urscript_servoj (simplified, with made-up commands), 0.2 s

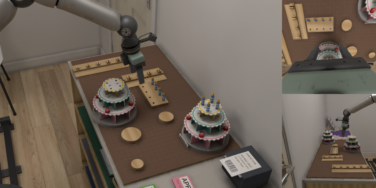R joints -1 44 -20 75 21 54 154, 693 -113 180, 19 1 -98, 5 -100 0, 68. Torso joints 531. Base. Camera 268 -1200 1004, 30 73 -62, 93 -37 1
servoj([-0.0240, 0.7742, -0.3525, 1.3074, 0.3663, 0.9376, 2.6869])
rq_move(96)
set_torso([0.531])
set_base([0.000, 0.000, 0.0000])

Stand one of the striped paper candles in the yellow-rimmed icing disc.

servoj([0.0032, 0.8514, -0.3268, 1.2217, 0.4291, 0.8176, 2.6828])
rq_move(189)
set_base([0.000, 0.000, -0.0001])
